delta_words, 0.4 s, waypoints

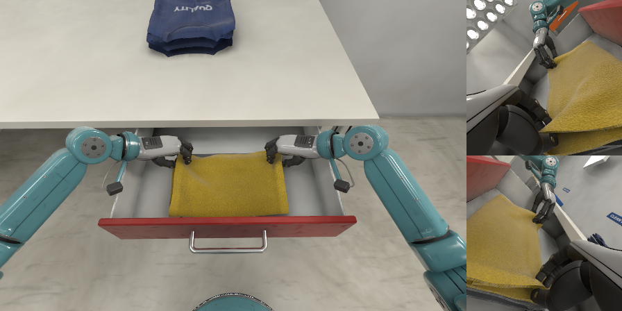R 120 508 323, -21 96 17, -90 -26 36, 12, tips 15 35 124, 21 62 125, 4 63 125. L -141 508 321, 21 96 18, -89 26 -38, 12, tips 15 -34 124, 21 -61 125, 4 -62 125. Base. Head 0 56. Camera 1219, 0 83 56, 100 0 0

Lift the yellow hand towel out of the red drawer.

R right 8 near 3 tipaway 0 open 15t500492501i500505500m500504501 L left 8 up 1 near 2 tipnear 1 open 15t499507501i500494500m500496500 B500500500
